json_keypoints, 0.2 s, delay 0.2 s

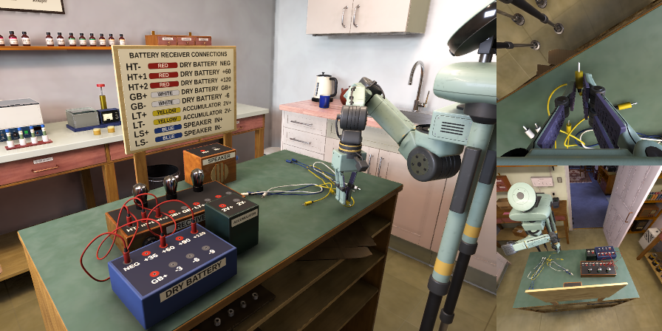R 385 231 47, 0 0 -100, 50 86 0, 10. Base. Camera -72 1071 482, 68 -64 -35, -68 -73 1
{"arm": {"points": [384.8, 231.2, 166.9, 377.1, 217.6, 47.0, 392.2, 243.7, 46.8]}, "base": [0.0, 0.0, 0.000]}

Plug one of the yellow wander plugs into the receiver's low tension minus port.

{"arm": {"points": [385.4, 256.7, 148.0, 380.0, 249.0, 27.9, 391.5, 265.4, 28.0]}}
